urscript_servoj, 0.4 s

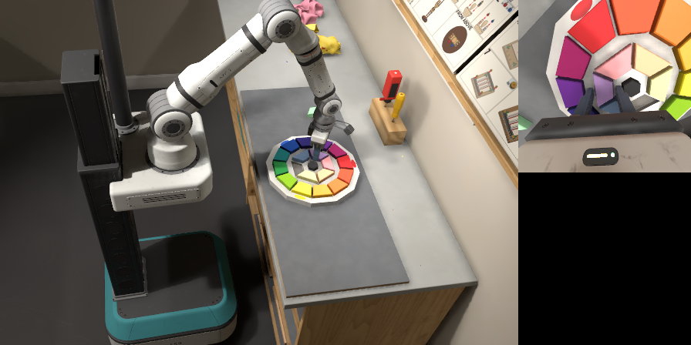R joints -6 44 111 -2 26 40, 555 52 56, 0 -1 -100, -53 -85 1, 41. Torso joints 524. Base. Camera 26 -1119 1311, 18 65 -74, 98 -20 6
servoj([-0.1098, 0.7646, 1.9303, -0.0296, 0.4496, 0.6996])
rq_move(160)
set_torso([0.524])
set_base([0.000, 0.000, 0.0000])

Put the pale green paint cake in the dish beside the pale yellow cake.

servoj([-0.2161, 0.7575, 1.8544, -0.0255, 0.5318, 0.6599])
rq_move(142)
set_base([0.000, 0.000, 0.0002])
